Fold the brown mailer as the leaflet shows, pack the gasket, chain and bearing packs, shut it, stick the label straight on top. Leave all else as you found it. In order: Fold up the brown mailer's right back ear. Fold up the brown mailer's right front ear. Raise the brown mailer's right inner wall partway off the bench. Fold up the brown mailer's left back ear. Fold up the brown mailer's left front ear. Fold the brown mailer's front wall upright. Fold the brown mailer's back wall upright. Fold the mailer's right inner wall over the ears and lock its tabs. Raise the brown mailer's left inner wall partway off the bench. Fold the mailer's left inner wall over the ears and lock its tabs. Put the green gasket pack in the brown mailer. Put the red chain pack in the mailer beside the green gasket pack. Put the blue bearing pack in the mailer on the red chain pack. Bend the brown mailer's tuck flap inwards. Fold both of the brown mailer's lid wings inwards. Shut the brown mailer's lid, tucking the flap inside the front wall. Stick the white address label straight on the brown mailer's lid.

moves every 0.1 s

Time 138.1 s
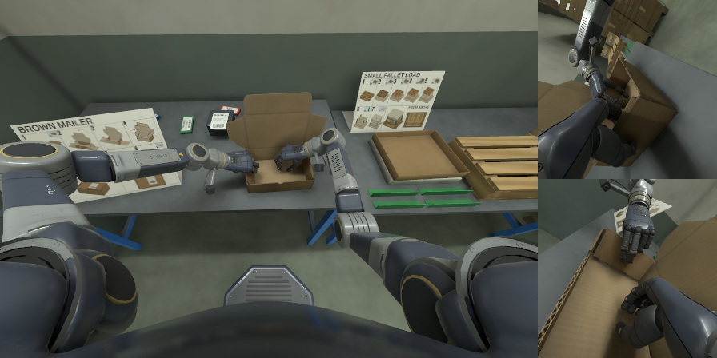C558 R518657363480598504404480518022t516528623i521564626m504565625r487566621l472568609e559620284 L480650356515589542401517499016t515467623i524435625m506437624r490458558l478459553e396568296 E500557

L503493500502497507500t503477491i498515495m500512495
Lt503476490i498515495
Rt494487502 Lt503474489i498515495m499512495r500500499
Lt503472489i498515495m499512495l500499499
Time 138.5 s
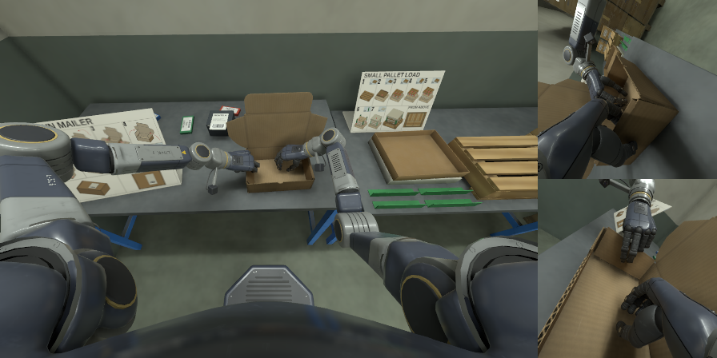C558 R518657363480598504404480518020t516529623i521564626m504565625r487566621l472568609e559620285 L480649356509589544401511497014t515467624i523437625m506439624r490458557l478459552e398561299 E500557

hold
L500497500500501499500
Rt493487503 L500496500500503493500
L498496500499506487500t503472488i497516494m499513494r500499499
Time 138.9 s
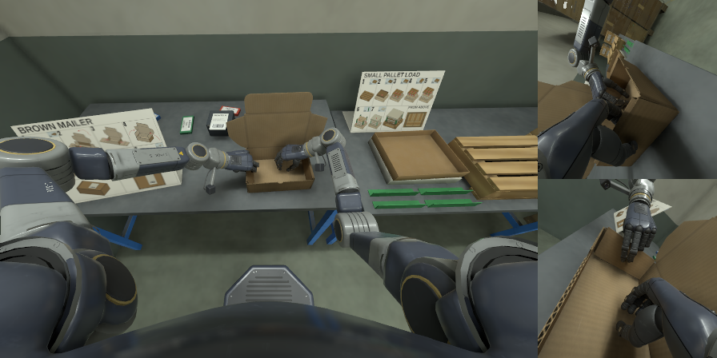C558 R518657363480598504404480518020t516530624i521564626m504565625r487566621l472568609e558620285 L480649356516589543402518500014t516467624i524438625m506439624r490458557l478458551e395565297 E500557

L497496500499507484500
L498496500500505487500
L501496500500500500500
L504496499500495511500
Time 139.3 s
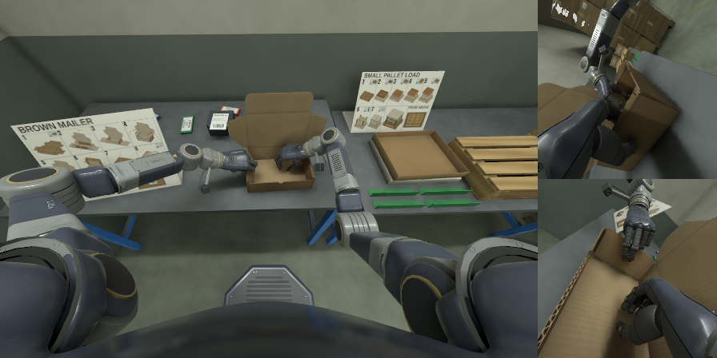C558 R518656363480598504404480518020t516530625i521564626m504565625r487566621l472568609e559620285 L480648356525587542403526504013t516467624i523438625m506439625r490457556l478458551e393578290 E500557

Rt493486501 L505496499501493515500
L504497499501494514500i499514495
L502497500
L500497500500499502500
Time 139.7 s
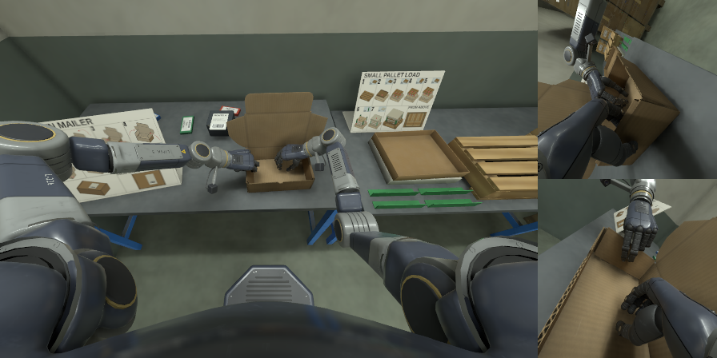C558 R518657363480598504404480518020t516530624i521564626m504565625r487566621l472568609e558620285 L480648356509589544401511498012t516468624i523439624m506441624r490457556l478458551e398560300 E500557

hold
Rt493485501
L500499500502499501500t501474489i498511496m500510495
L501505500507499503500t500477491i498509497m500508496
